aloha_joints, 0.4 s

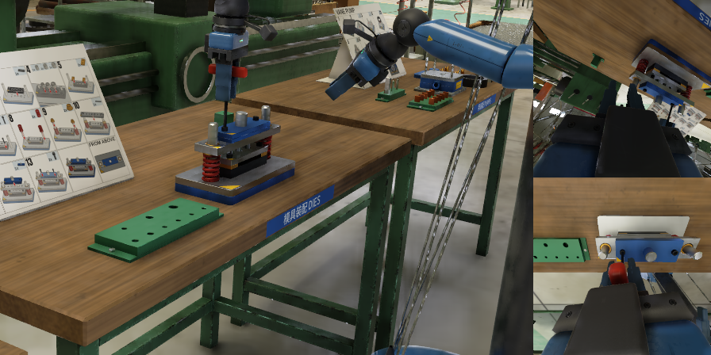R joints -32 50 39 0 -89 51, 609 108 204, 1 0 -100, -34 -94 0, 22. L joints -38 -23 125 0 -55 -157, 377 -14 201, 58 -44 -69, 36 89 -27, 22. Torso joints 830. Base. Camera 573 1669 529, -3 -95 -30, -100 1 7
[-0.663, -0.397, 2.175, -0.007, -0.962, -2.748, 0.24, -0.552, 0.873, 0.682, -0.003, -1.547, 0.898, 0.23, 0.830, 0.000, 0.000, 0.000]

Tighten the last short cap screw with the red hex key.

[-0.663, -0.398, 2.175, -0.007, -0.961, -2.747, 0.24, -0.551, 0.864, 0.731, 0.001, -1.588, 0.815, 0.00, 0.830, 0.000, 0.000, 0.000]
